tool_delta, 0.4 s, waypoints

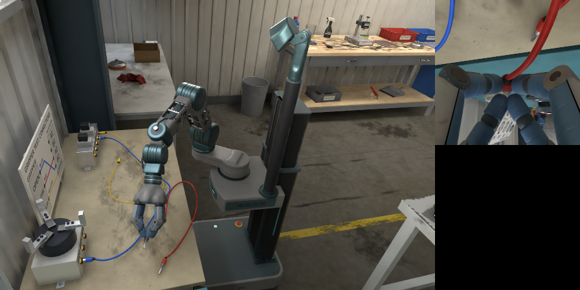R -171 800 643, -2 72 -70, 69 -49 -53, 11, tips 0 -20 156, 19 0 156, 0 10 153, -11 0 152. Base. Camera 928, 4 56 83, 100 -7 0

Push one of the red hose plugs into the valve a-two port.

R466428424516484524489t500515492i476500485m500483490r517500490 B500500500
